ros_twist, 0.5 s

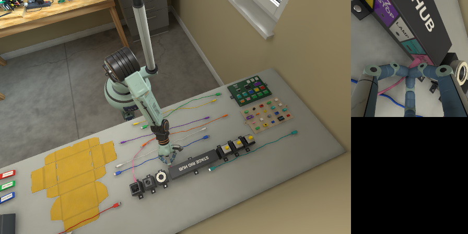R 539 88 34, 60 -9 -80, 26 -92 30, 0, tips 0 -9 133, 5 3 130, -7 6 134. Base. Camera 742 89 1019, -42 13 -90, 38 92 -4

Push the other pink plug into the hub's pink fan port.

twist: {linear: {x: -0.024, y: 0.000, z: -0.001}, angular: {x: 0.00, y: 0.00, z: 0.00}}
gripper: {position: 0.012}
thumb: {thumb_x: 0.000, thumb_y: 0.000, thumb_z: 0.000}
index: {index_x: 0.000, index_y: 0.000, index_z: 0.000}
middle: {middle_x: 0.000, middle_y: 0.000, middle_z: 0.000}
cmd_vel: {linear: {x: 0.001, y: 0.000}, angular: {z: 0.000}}
